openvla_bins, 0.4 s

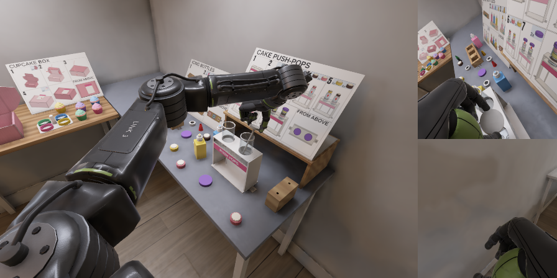R 668 300 209, 24 29 93, 92 24 -31, 26, tips 15 18 124, 15 75 126, 6 43 74, -10 40 66, -21 39 59. L 154 -45 676, 7 75 66, 59 50 -63, 21, tips 15 -21 124, 15 -71 125, 7 -44 68, -10 -40 61, -21 -40 55. Base. Head 42 38. Camera 1414, 0 -79 -61

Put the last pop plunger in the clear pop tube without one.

128 128 128 128 128 128 69 128 128 128 128 128 128 128 128 128 128 128 128 128 128 128 121 121 117 145 143 111 18 128 128 128 128 128 128 128 128 125 128 127 127 128 127 126 128 128 128 128 128
